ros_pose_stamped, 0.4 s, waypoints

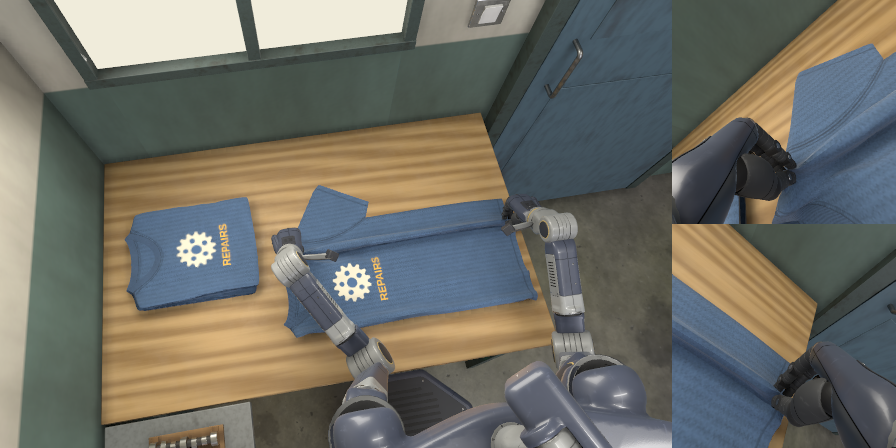R 565 -321 45, 0 0 -100, 100 1 0, 0, tips 15 38 124, 21 53 126, 3 52 126, -13 47 122, -28 49 109. L 563 288 45, -1 0 -100, -100 0 1, 0, tips 15 -38 125, 22 -51 126, 4 -50 126, -13 -47 122, -28 -49 109. Base. Camera 103 273 1314, 38 -8 -92, -16 -99 2
right_pose: {position: {x: 0.5649, y: -0.3214, z: 0.0446}, orientation: {x: 0.705, y: 0.709, z: 0.000, w: 0.003}}
right_gripper: {position: 0.0000}
right_thumb: {thumb_x: 0.0152, thumb_y: 0.0377, thumb_z: 0.1244}
right_index: {index_x: 0.0208, index_y: 0.0529, index_z: 0.1260}
right_middle: {middle_x: 0.0035, middle_y: 0.0523, middle_z: 0.1264}
right_ring: {ring_x: -0.0127, ring_y: 0.0471, ring_z: 0.1221}
right_little: {little_x: -0.0280, little_y: 0.0490, little_z: 0.1090}
left_pose: {position: {x: 0.5634, y: 0.2882, z: 0.0450}, orientation: {x: 0.709, y: -0.706, z: -0.003, w: 0.001}}
left_gripper: {position: 0.0000}
left_thumb: {thumb_x: 0.0146, thumb_y: -0.0384, thumb_z: 0.1248}
left_index: {index_x: 0.0218, index_y: -0.0512, index_z: 0.1259}
left_middle: {middle_x: 0.0041, middle_y: -0.0496, middle_z: 0.1261}
left_ring: {ring_x: -0.0126, ring_y: -0.0468, ring_z: 0.1219}
left_little: {little_x: -0.0276, little_y: -0.0488, little_z: 0.1088}
base: {forward: 0.0000, left: 0.0000, turn_left: 0.000}

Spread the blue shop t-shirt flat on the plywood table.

right_pose: {position: {x: 0.5391, y: -0.3225, z: 0.0809}, orientation: {x: 0.705, y: 0.709, z: 0.000, w: 0.002}}
right_thumb: {thumb_x: 0.0201, thumb_y: 0.0751, thumb_z: 0.1039}
right_index: {index_x: 0.0192, index_y: 0.0311, index_z: 0.1152}
right_middle: {middle_x: 0.0049, middle_y: 0.0393, middle_z: 0.1195}
right_ring: {ring_x: -0.0125, ring_y: 0.0473, ring_z: 0.1218}
right_little: {little_x: -0.0278, little_y: 0.0493, little_z: 0.1093}
left_pose: {position: {x: 0.5374, y: 0.2883, z: 0.0815}, orientation: {x: 0.707, y: -0.707, z: -0.004, w: 0.001}}
left_thumb: {thumb_x: 0.0204, thumb_y: -0.0777, thumb_z: 0.1033}
left_index: {index_x: 0.0182, index_y: -0.0270, index_z: 0.1138}
left_middle: {middle_x: 0.0050, middle_y: -0.0378, middle_z: 0.1195}
left_ring: {ring_x: -0.0126, ring_y: -0.0475, ring_z: 0.1218}
left_little: {little_x: -0.0277, little_y: -0.0491, little_z: 0.1088}
